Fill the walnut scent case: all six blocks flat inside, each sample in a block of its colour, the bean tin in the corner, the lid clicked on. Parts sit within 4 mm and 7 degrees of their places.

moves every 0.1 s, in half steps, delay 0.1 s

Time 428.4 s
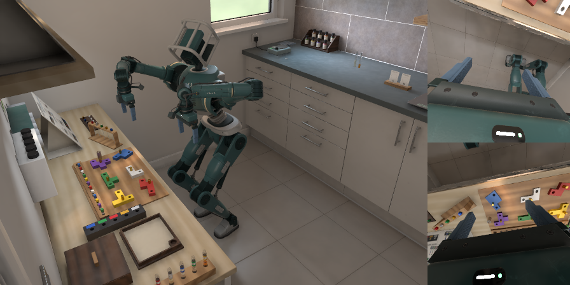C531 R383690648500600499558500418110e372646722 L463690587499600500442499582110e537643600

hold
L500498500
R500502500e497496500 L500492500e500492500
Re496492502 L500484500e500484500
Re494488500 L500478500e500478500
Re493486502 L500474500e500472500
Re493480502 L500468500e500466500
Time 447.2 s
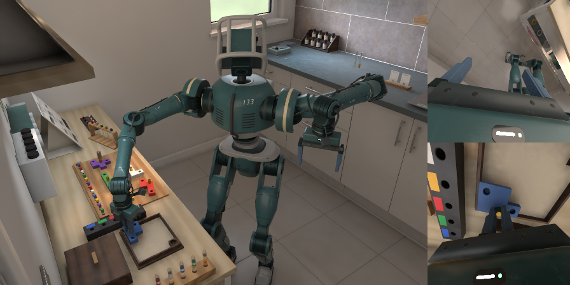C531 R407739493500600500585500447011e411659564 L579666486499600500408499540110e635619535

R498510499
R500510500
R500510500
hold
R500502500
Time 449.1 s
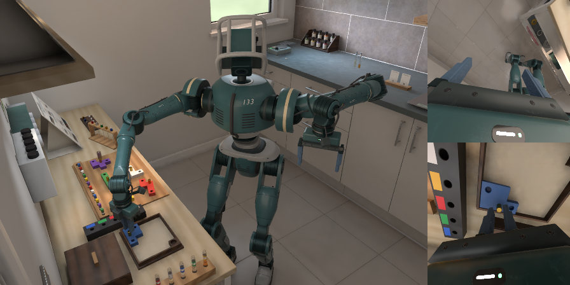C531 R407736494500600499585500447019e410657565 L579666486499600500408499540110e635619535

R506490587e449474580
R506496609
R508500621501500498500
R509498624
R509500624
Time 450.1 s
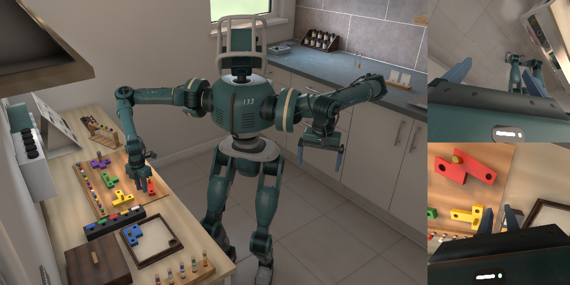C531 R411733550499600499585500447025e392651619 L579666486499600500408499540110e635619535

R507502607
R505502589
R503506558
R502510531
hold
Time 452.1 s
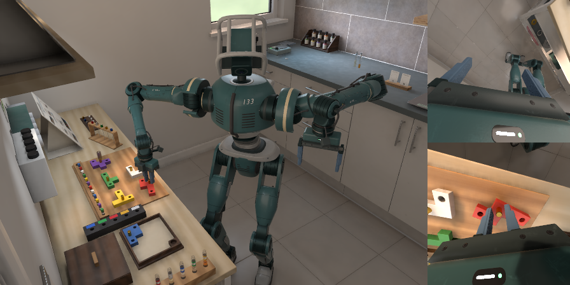C531 R412744577499600500585500447025e398657644 L579666486499600500408499540110e635619535

hold
hold
hold
hold
R500492500
R500484500
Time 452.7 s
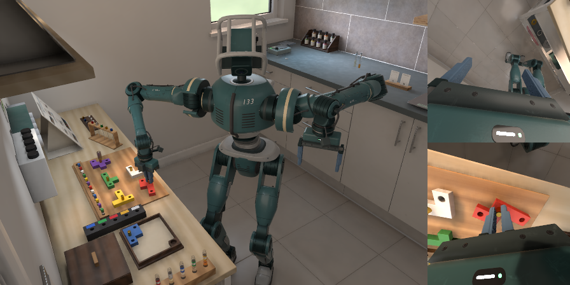C531 R412744577499600500585500447011e398657644 L579666486499600500408499540110e635619535

R500462497
R501444493500504500500
R507436477500510500500
R515442455500516500500
R523460425500528500500
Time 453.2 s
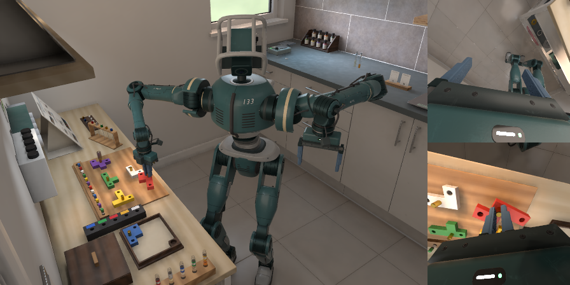C531 R413733575499600499583500444011e399657646 L579666486499600500408499540110e635619535

R531480397500540500500
R536494383500544500500
R540500378500546500500
R540500378500546500500
R538500377500548500500
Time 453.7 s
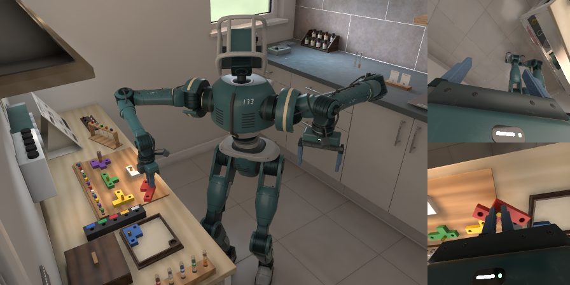C531 R422728545500600501555501417011e392652615 L579666486499600500408499540110e635619535

R538500377497548500500
R538500377497546500500e536496383
R538500377499546502500
R537500376499548502500
R537500376499548502500
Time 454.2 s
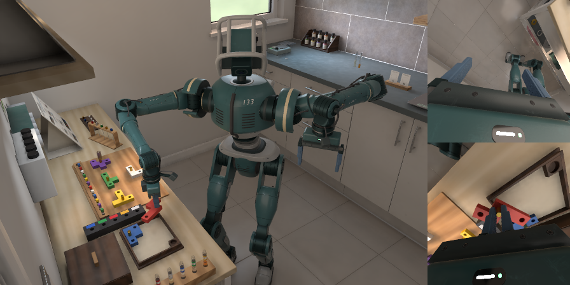C531 R433728512500600501514501401011e400652580 L579666486499600500408499540110e635619535

R535502377497546500500
R534506384497544500500
R530514399497538503500
R520530425497528503500
R511542454499518502500
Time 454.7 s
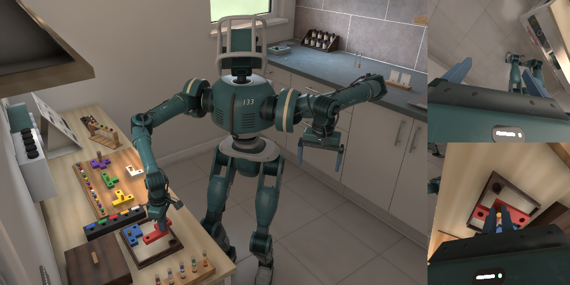C531 R444730482500600501475501403011e421657554 L579666486499600500408499540110e635619535

R500538479
R495526493499502502500
hold
R499504502
hold
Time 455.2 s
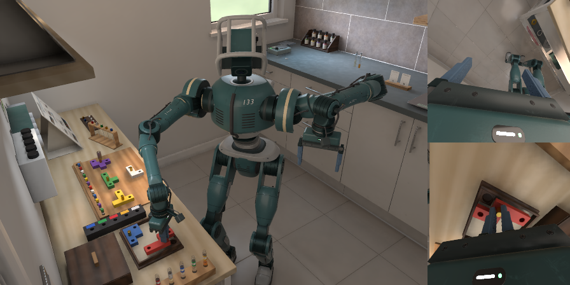C531 R444737478500600500470500405011e429662549 L579666486499600500408499540110e635619535

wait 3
R500502500
R500504500
R502506501
R500508500
R500508500
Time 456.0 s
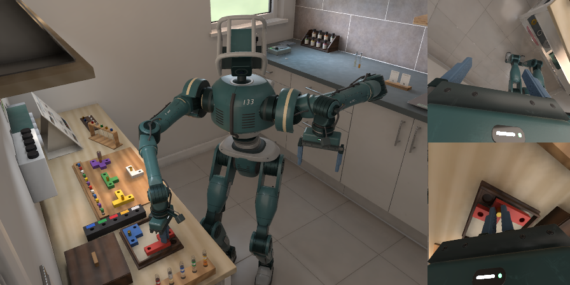C531 R444738478500600500470500405011e429663549 L579666486499600500408499540110e635619535

R500508500
R500508500
R500508500
R500508500
R500508500
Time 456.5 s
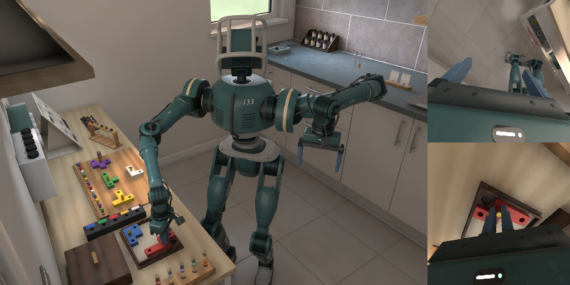C531 R444740478500600500470500405011e429664549 L579666486499600500408499540110e635619535

R503510500
R503510500
R503510500
R501508498
R500506500
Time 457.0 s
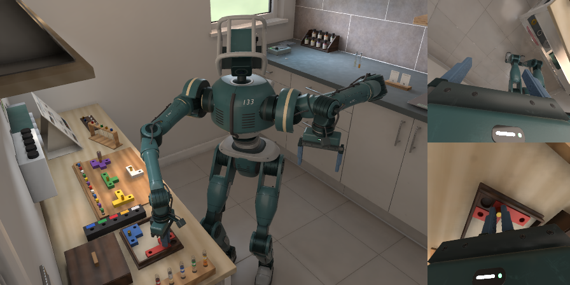C531 R445743478500600500470500405011e430666549 L579666486499600500408499540110e635619535

hold
R500502500
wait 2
R500502500500498500510
R500502500500498500508
hold
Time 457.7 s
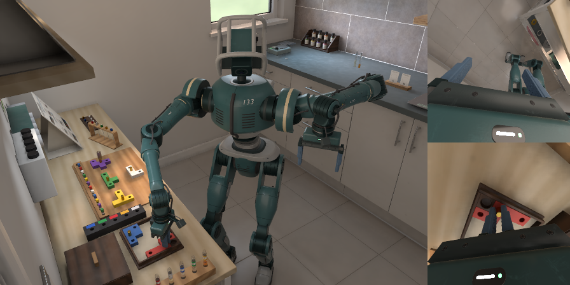C531 R445743478500600500470500405012e430666549 L579666486499600500408499540110e635619535

hold
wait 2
R500494500
R500484500
R499466502
R496454507
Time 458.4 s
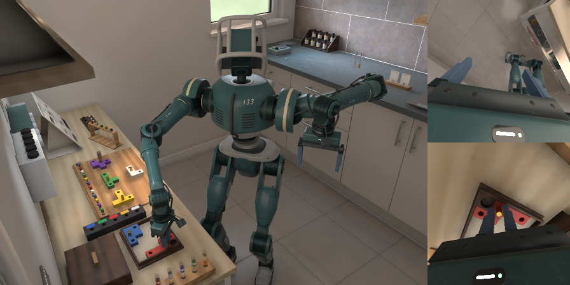C531 R445743478500600500471500404019e430666549 L579666486499600500408499540110e635619535

R485458529
R474472554
R462486581e423468561
R453496600501502498506
R447500613
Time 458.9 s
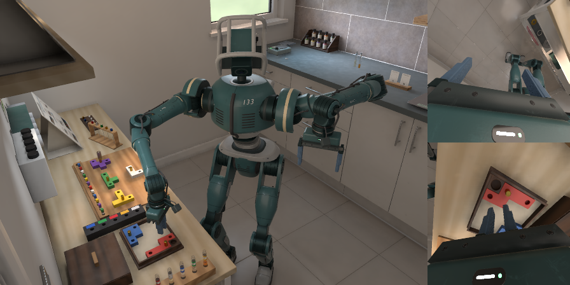C531 R441734486500600499471499404019e417658558 L579666486499600500408499540110e635619535

R446502617
R447502616
R446502614
R446500614
R444500616
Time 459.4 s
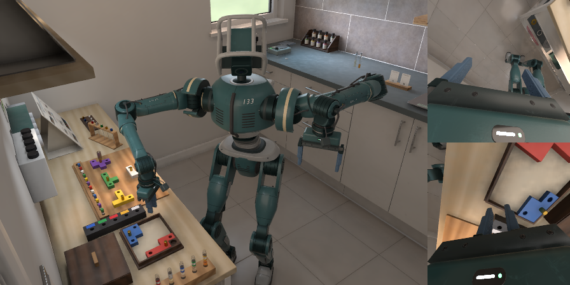C531 R425733519500600499470499405025e398654585 L579666486499600500408499540110e635619535

R447502616
R447502613
R447500613
R447500613
R447500613
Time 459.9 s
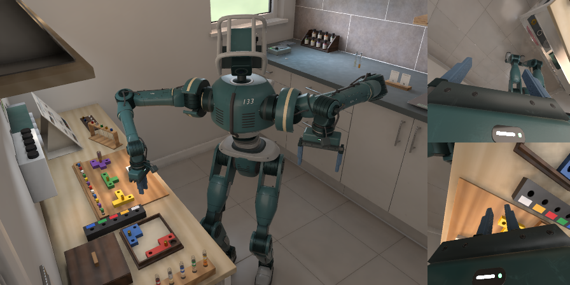C531 R411733549500600499470499405025e392654619 L579666486499600500408499540110e635619535

R447500613
R447500613500500500500
R447500613e555512614
R447500613e561516603
R448500609e561514588
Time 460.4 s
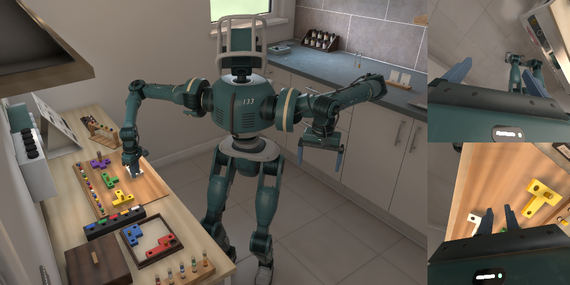C531 R397733577500600499470499405025e402657653 L579666486499600500408499540110e635619535

R453502597e556508570
R460502582e546506551
R474504554
R486508528
R495508509
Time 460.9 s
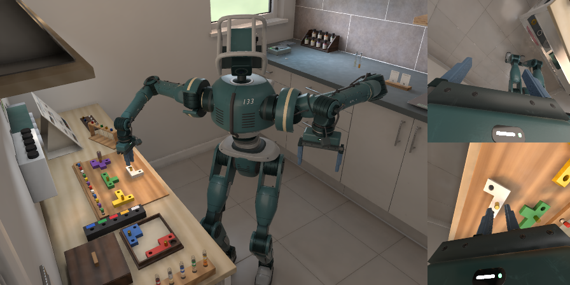C531 R385734604500600499470499405025e416659670 L579666486499600500408499540110e635619535

hold
hold
hold
R500502500
R500508500
R500520500
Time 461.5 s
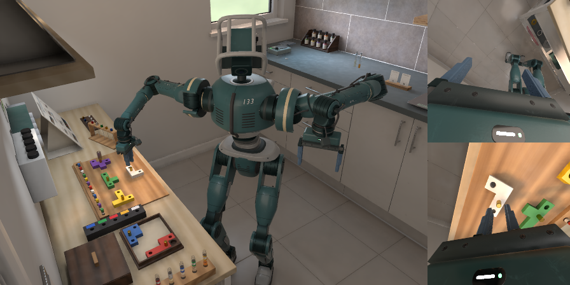C531 R384735605499600500470499405025e416659670 L579666486499600500408499540110e635619535

R500530500
R501534498
R500534500
R500524500
R500512500
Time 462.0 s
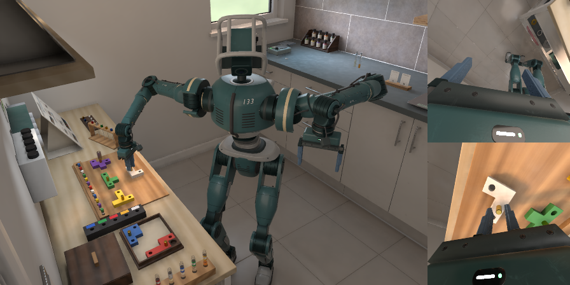C531 R384742605499600500470500405025e414658668 L579666486499600500408499540110e635619535

R500504500
hold
hold
R500500500498500499474
hold
hold
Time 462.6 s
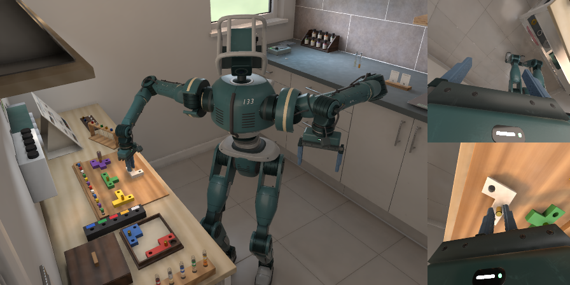C531 R384744605500600499470499405020e413658668 L579666486499600500408499540110e635619535

hold
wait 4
R500492500
R500482500
R501462498e511506509
R503444497502502501500e515504516
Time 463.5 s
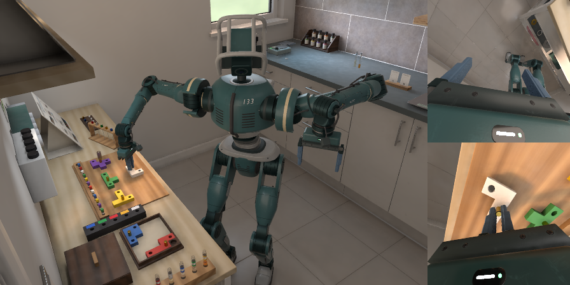C531 R384742605500600499470499405011e414658668 L579666486499600500408499540110e635619535

R506438487502512501500e508504507
R515444473501526498500
R524464454501542498500
R531484440500556500500
R535494432500564500500
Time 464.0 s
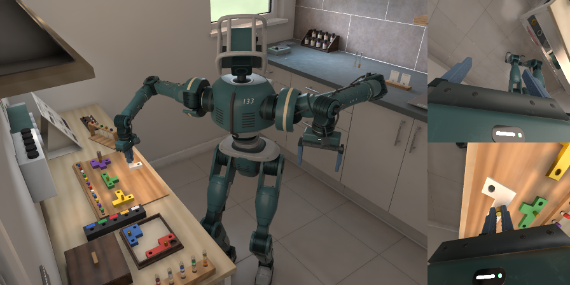C531 R387729601500600500457500410011e414659668 L579666486499600500408499540110e635618535

R536498431500566500500e460500449
R538500429500568500500e459500443
R536500431500568500500
R536500431500568500500
R536502431500568500500
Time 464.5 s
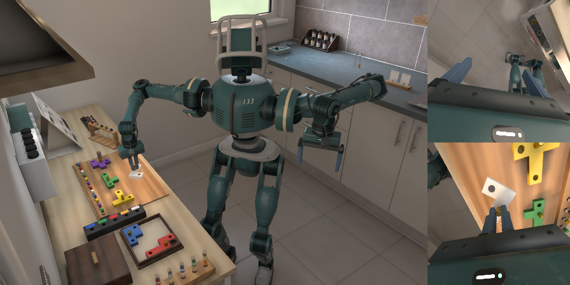C531 R397728581500600500411500455011e403657654 L579666486499600500408499540110e635619535

R538500429500568500500
R538498429500568500500
R536500431499568502500
R535500430499568502500
R535500430500568500500e487488417
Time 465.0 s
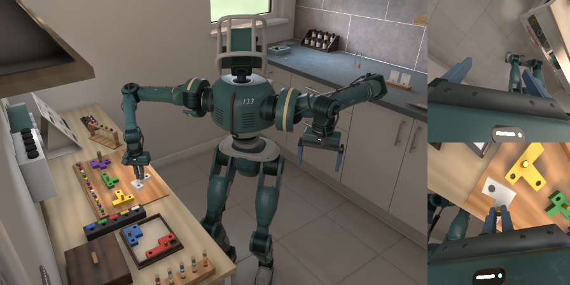C531 R406728564500600501400500509011e394654633 L579666486499600500408499540110e635619535

R536500428500568500500e490488414
R538500429499568502500e496488417
R536498431499568502500e501492416
R535498430500568500500e506494417
R535500430500568500500
